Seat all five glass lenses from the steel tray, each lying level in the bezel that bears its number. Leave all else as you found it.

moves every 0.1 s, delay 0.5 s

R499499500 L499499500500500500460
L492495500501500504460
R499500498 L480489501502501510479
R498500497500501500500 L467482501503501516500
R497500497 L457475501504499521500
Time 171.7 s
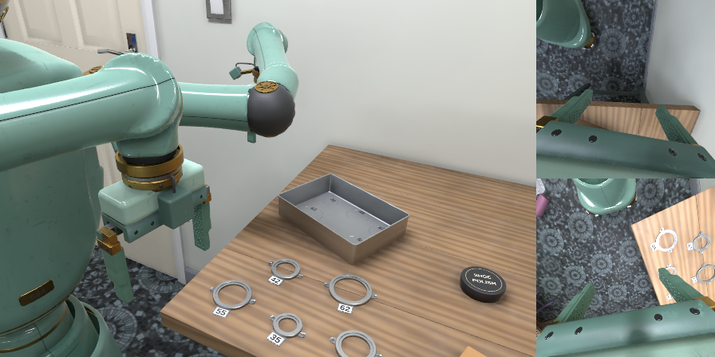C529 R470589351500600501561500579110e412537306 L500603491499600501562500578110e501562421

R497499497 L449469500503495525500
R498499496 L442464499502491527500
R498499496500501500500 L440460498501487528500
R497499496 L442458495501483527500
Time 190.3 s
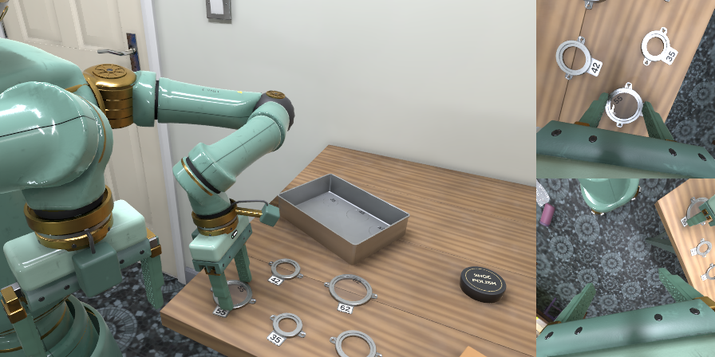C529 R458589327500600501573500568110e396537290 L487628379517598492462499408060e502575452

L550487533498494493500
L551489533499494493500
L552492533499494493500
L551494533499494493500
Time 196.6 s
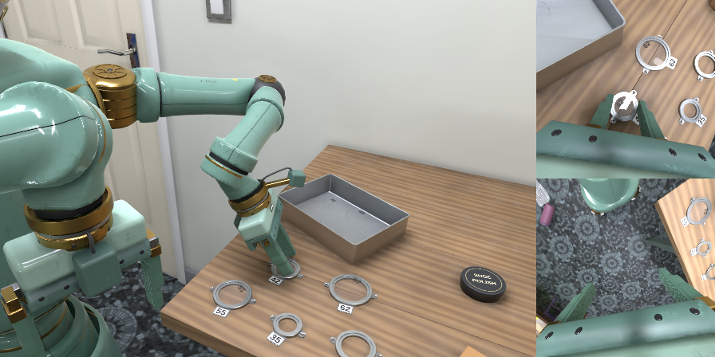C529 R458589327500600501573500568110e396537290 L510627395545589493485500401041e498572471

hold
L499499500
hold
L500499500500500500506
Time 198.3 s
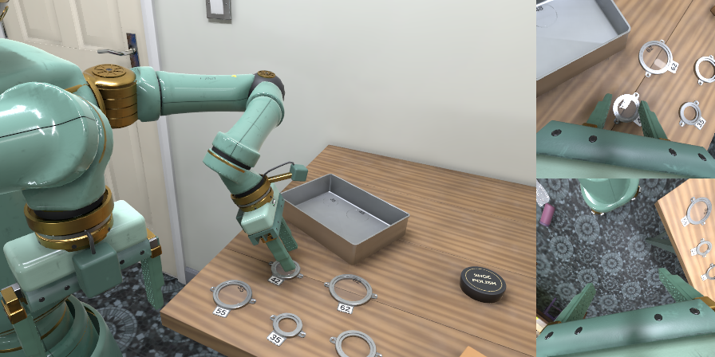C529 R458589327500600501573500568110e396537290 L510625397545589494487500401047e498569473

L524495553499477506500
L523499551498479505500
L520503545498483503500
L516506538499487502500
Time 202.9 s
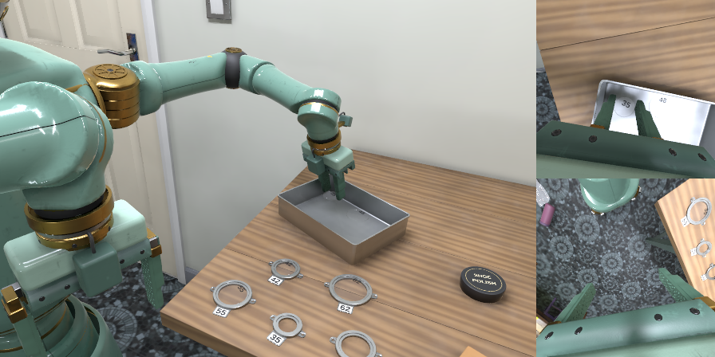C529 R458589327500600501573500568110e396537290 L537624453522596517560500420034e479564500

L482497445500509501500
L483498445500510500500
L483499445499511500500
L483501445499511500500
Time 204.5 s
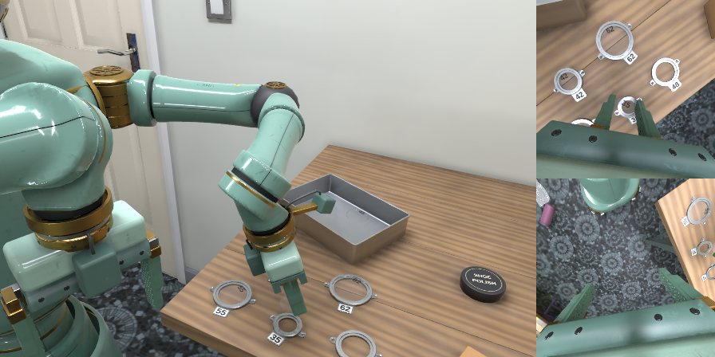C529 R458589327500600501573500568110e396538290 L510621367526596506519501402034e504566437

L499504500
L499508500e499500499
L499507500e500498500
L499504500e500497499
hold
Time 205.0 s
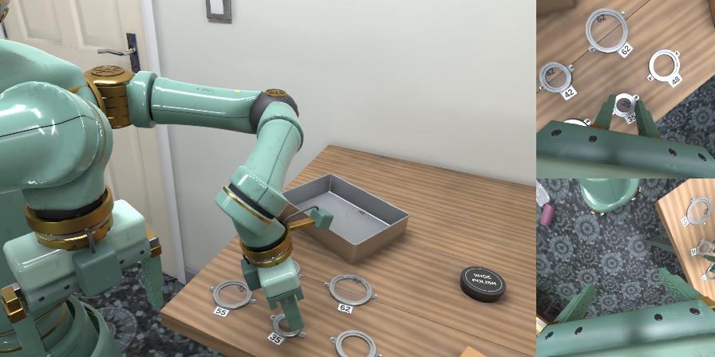C529 R458589327500600501573500568110e396537290 L509625364526596505517500401034e503569434

hold
hold
hold
hold
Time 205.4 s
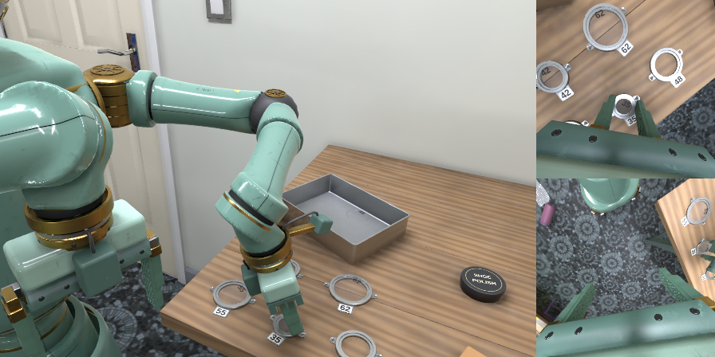C529 R458589327500600501573500568110e396537290 L509627363526596505517500401034e503569434

hold
hold
L500499500500500500506
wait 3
L502492506
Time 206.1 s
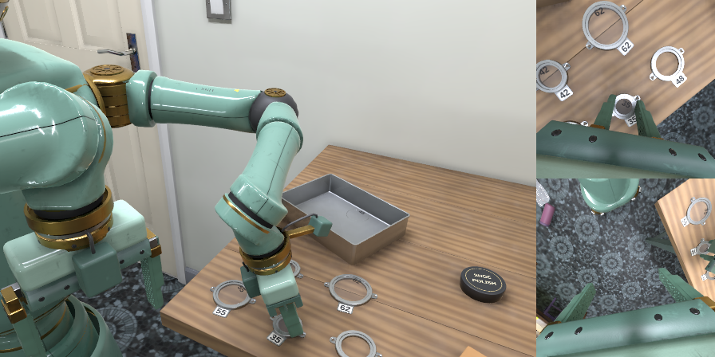C529 R458589327500600501573500568110e396537290 L509628363526596505517500401034e503568433

L506484514500499500500
L513480526500497500500
L519481537500495500515
L523483545500493500500
L524486548500492500500
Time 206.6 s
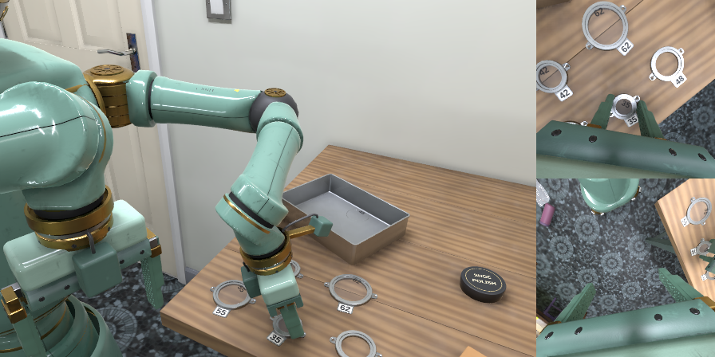C529 R458589327500600501573500568110e396537290 L509628363526596505517500401040e503568433

L525487548500492500500
L525489549501491500500
L525491549501490500500
L525493549500490500500
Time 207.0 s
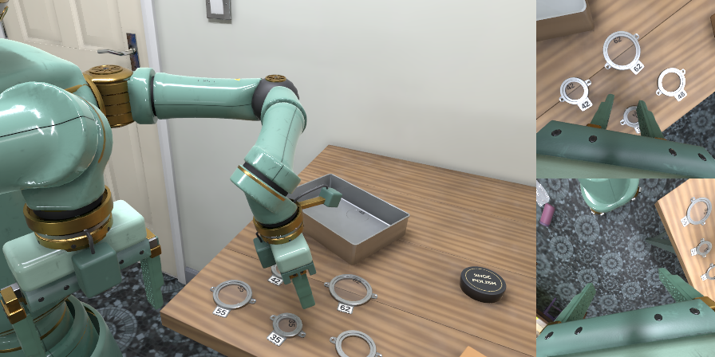C529 R458589327500600501573500568110e396537290 L515621374526596506521500402040e504564444

L526495550500491500500
L526496550501491500500
L525498548501492500500
L524500546500493500500
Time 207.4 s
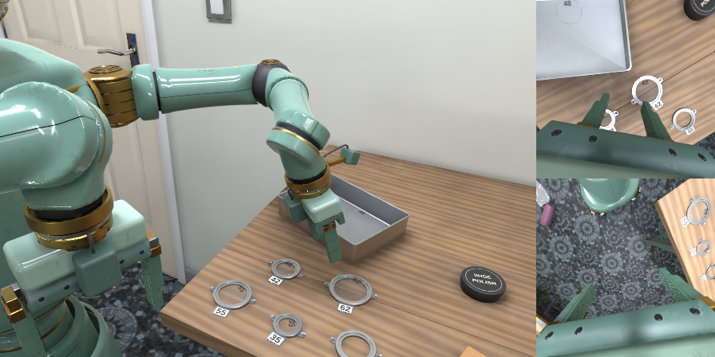C529 R458589327500600501573500568110e395537290 L526615395525596509533500406055e501561463

L521501541500494499500
L517501534501495499500
L513501526
L510501519500498500500
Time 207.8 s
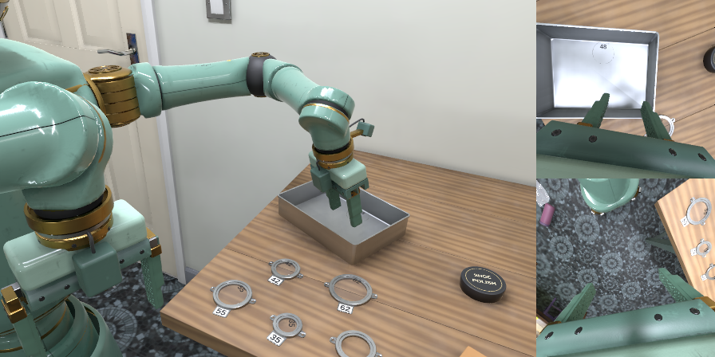C529 R458589327500600501573500568110e396537290 L538613417523596512546500411055e496561477

L505501511
L501500503
hold
hold
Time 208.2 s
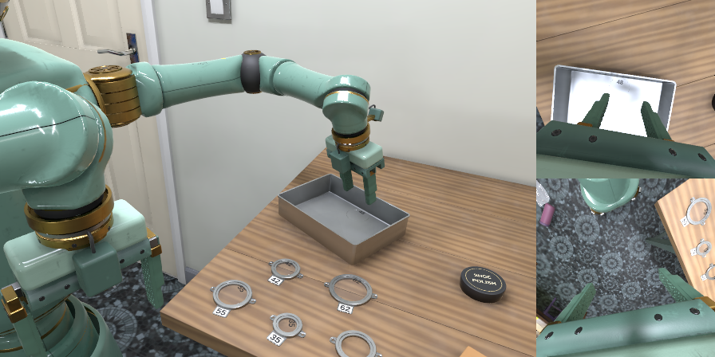C529 R458589327500600501573500568110e396537290 L548613435522596515554500416055e492562485

L499511499
L499523499
L499528499501501500500
L499526499
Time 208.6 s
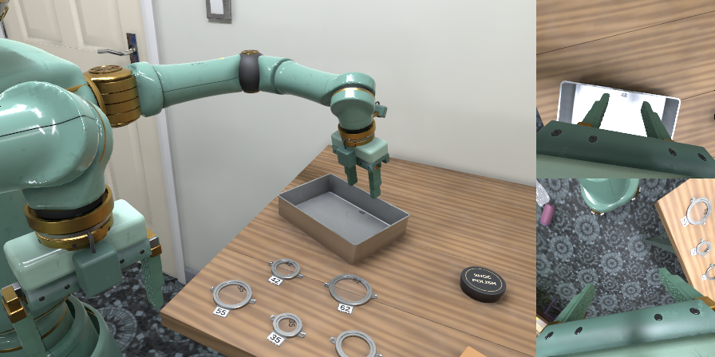C529 R458589327500600501573500568110e396537290 L551614440522596515556500417055e491562487

L499518500
L499511501
L500505500
L500502500501500500500
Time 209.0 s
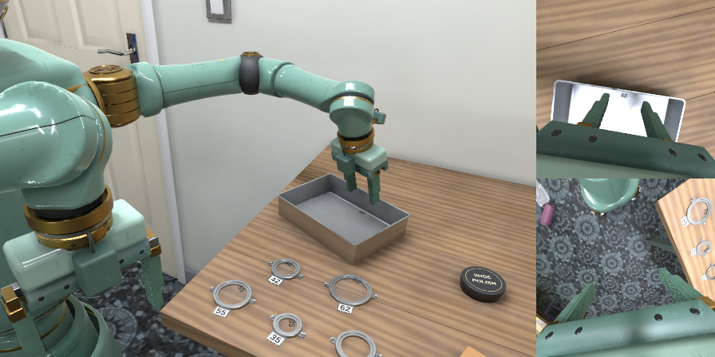C529 R458589327500600501573500568110e396537290 L551617440522596515556500417055e491563487

hold
hold
hold
L499499500500500500497
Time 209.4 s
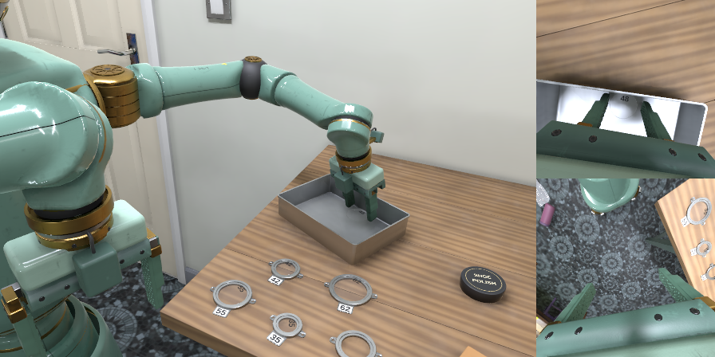C529 R458589327500600501573500568110e396537290 L550628439522596516555501417055e491566486

hold
L500499500500500499497
hold
L499500501500500500497
hold
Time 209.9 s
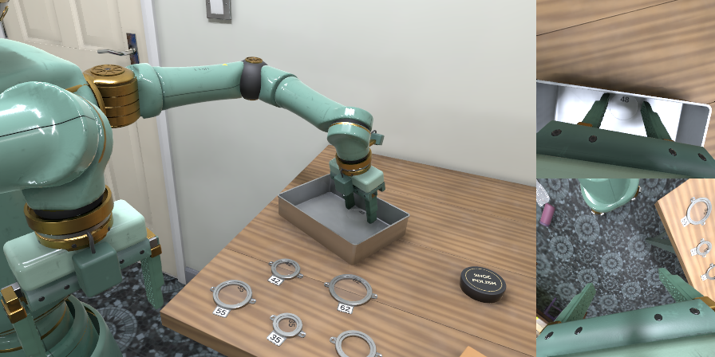C529 R458589327500600501573500568110e396537290 L551629439522596517555502417055e491566486

L499500500500500500497
L500500500
hold
hold
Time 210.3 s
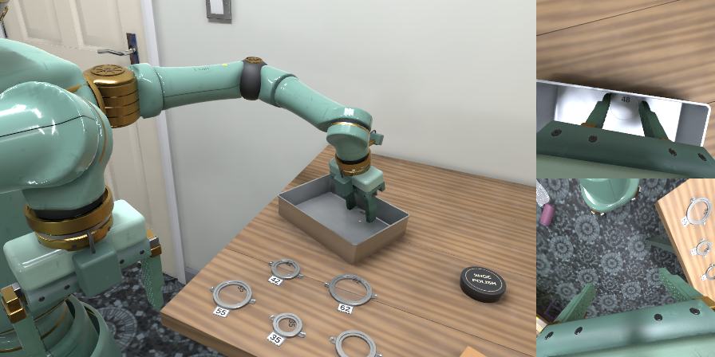C529 R458589327500600501573500568110e396537290 L551629439523596517555501417049e491566486

L499488498
L498477494
L495472479e507490489
L492474462500502500500
L490479449500504500500
L489486443500506501500
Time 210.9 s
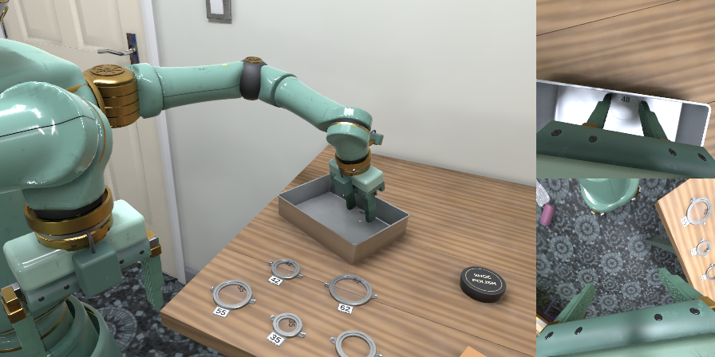C529 R458589327500600501573500568110e396537290 L551629439523596517555501417047e491566486

L488491441500507501500
L488495440500508500500
L488497440499508500500
L487500440499509500500
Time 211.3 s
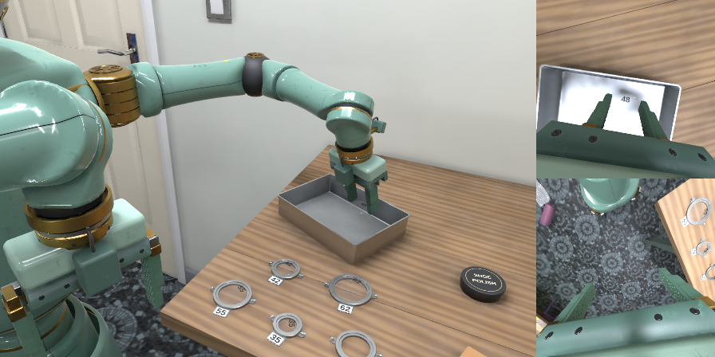C529 R458589327500600501573500568110e396537290 L549618430523596516554501416047e494562481

L488502441500509500500
L488504441500509500500
L488508442499509500500
L489511445499508499500
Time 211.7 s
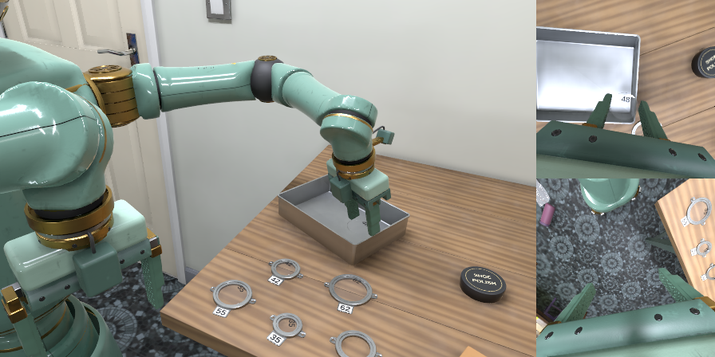C529 R458589327500600501573500568110e396537290 L544614408523596515547502412047e501561464

L490513452499506499500
L492516462499505500500
L495518475
L498517487499502499500
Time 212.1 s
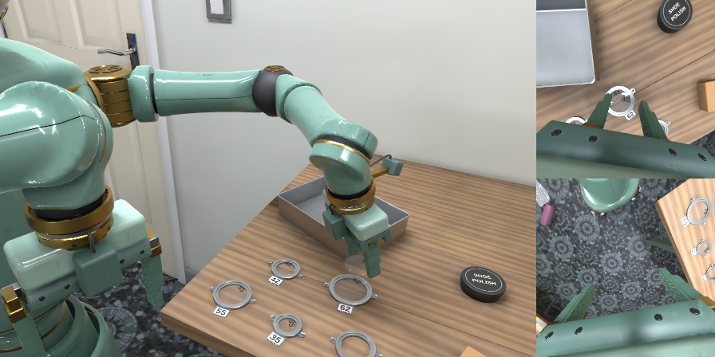C529 R458589327500600501573500568110e396537290 L539615381525596511535502406047e504561442

L500510495
hold
hold
hold
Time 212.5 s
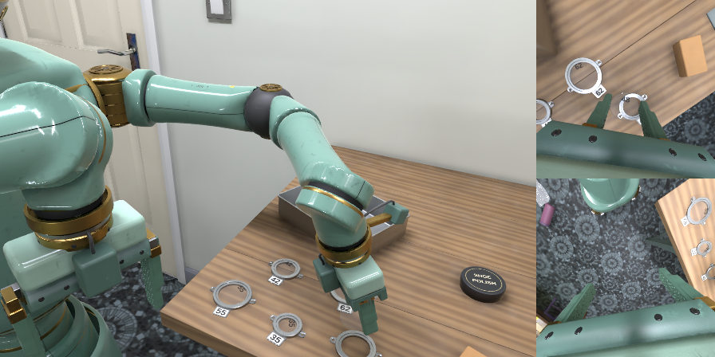C529 R458589327500600501573500568110e396537290 L533621357525596508524502403047e501565423

L501503501
L502507501
L501506500
L500504500
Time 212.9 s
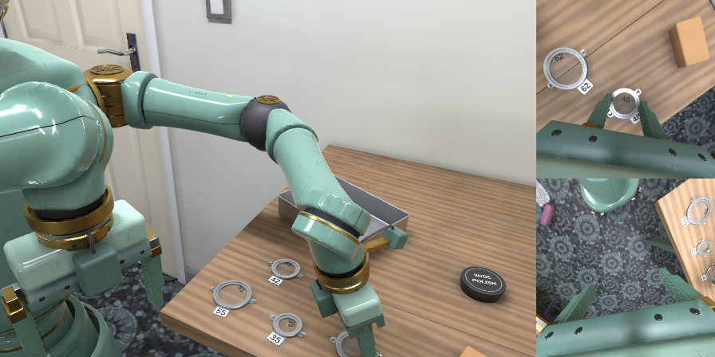C529 R458589327500600501573500568110e396537290 L533626353526596507522501402047e500568420

hold
hold
hold
hold
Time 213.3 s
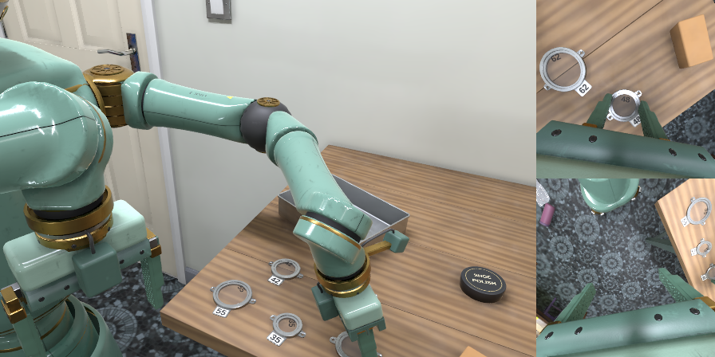C529 R458589327500600501573500568110e396537290 L533628353526596507522501402047e500569420

L500499501
hold
L499499500500500500506
L499499500
hold
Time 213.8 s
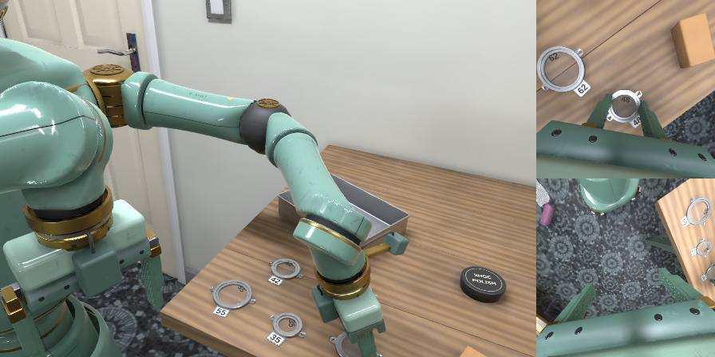C529 R458589327500600501573500568110e396537290 L533629353526596507522501402047e500569420

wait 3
L500487501
L499474501500500500540
L499465500500500500540
L499463500500500501540
L499468500
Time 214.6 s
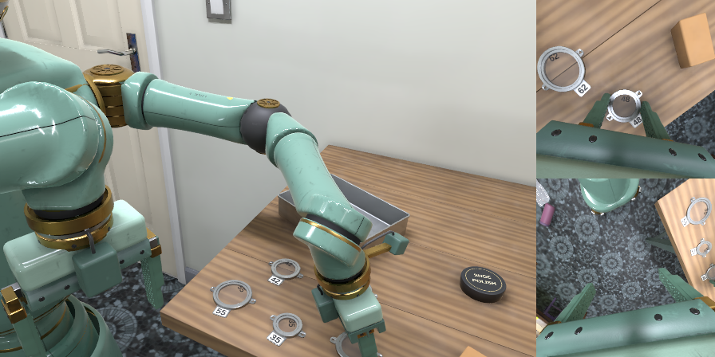C529 R458589327500600501573500568110e396537290 L533628353526596507522501402053e500569420

L499476500
L499487500
hold
hold
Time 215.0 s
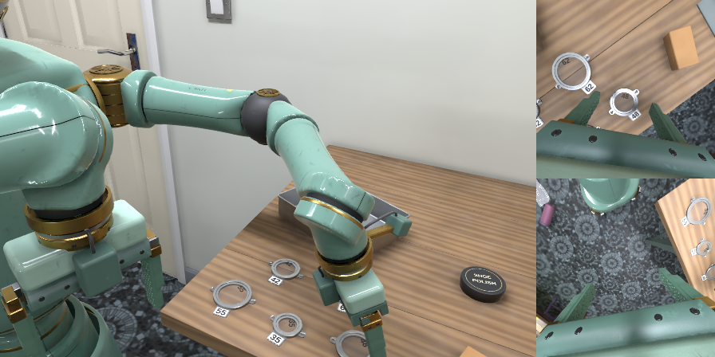C529 R458589327500600501573500568110e396537290 L533619353526596507522501402094e500563420

hold
L500499501
hold
hold
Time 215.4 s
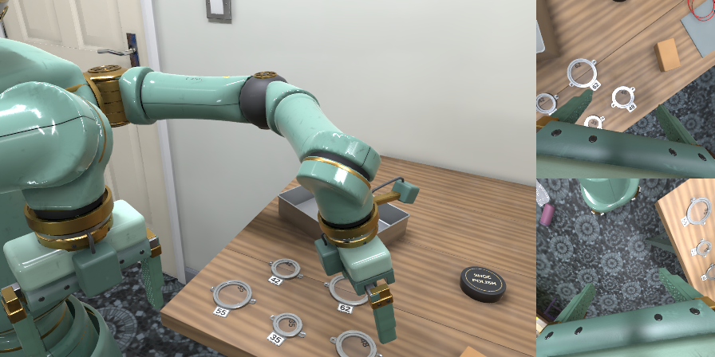C529 R458589327500600501573500568110e396537290 L533608353526596507522501402110e500557420

hold
hold
hold
hold
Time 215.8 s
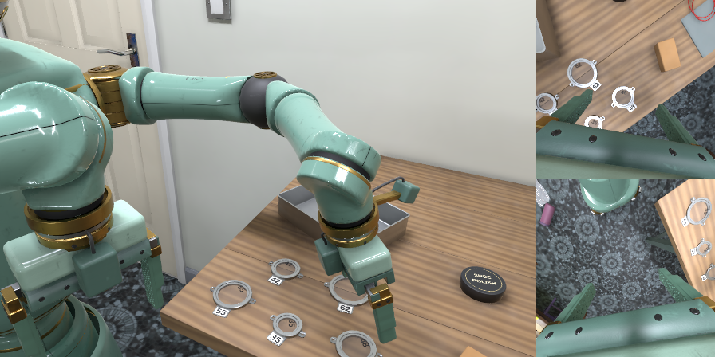C529 R458589327500600501573500568110e396537290 L533609353526596507522501402110e500557420

hold
hold
hold
